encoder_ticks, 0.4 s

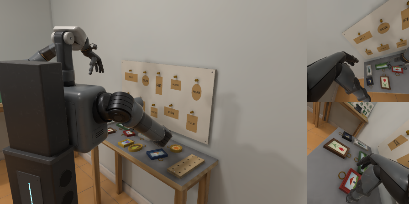R joints 38 32 -44 103 44 -68 11, 586 -13 55, 0 -1 -100, 68 73 -1, 89, tips 17 -6 124, 28 100 125, 6 99 125, -13 40 67. L joints 86 77 -39 103 -95 99 -136, 503 169 435, 0 0 -100, -100 0 0, 96, tips 17 13 122, 29 -106 123, 6 -107 125, -18 -107 121. Torso joints 536. Base. Camera -608 -586 596, 92 30 -26, 32 -95 2
2485,2410,1551,3219,2551,1272,2171,89,17,-6,124,28,100,125,6,99,125,-13,40,67,3023,2926,1605,3219,962,3170,505,96,17,13,122,29,-106,123,6,-107,125,-18,-107,121,536,0,0,2048

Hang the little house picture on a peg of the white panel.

2469,2402,1535,3207,2531,1295,2170,89,17,-5,124,28,99,125,6,98,125,-13,40,67,3023,2926,1606,3219,963,3170,505,96,17,13,122,29,-106,123,6,-107,125,-18,-107,121,536,0,0,2048
